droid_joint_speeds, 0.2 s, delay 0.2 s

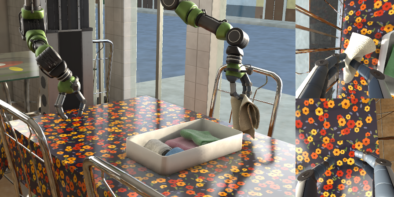R joints 11 -18 101 41 -84 71, 371 -198 878, 17 0 -98, 0 -100 0, 48, tips 0 -33 145, 12 32 146, -12 32 147. L joints 14 48 24 21 -68 66, 721 395 949, 16 38 -91, 6 -92 -38, 3, tips 0 17 144, 12 -4 146, -12 -3 146. Torso joints 804. Base. Camera 1882 -880 1391, -79 55 -26, 57 82 2

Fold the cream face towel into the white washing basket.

[0.00, -0.02, 0.11, -0.01, -0.07, 0.06, 0.62, 0.000, 0.000, 0.000, 0.000, 0.000, 0.000, 0.000, 0.000, 0.000, 0.00, -0.13, 0.35, -0.03, -0.21, 0.08, 1.00, 0.000, 0.000, 0.000, 0.000, 0.000, 0.000, 0.000, 0.000, 0.000, -0.033, 0.000, 0.000, 0.00]
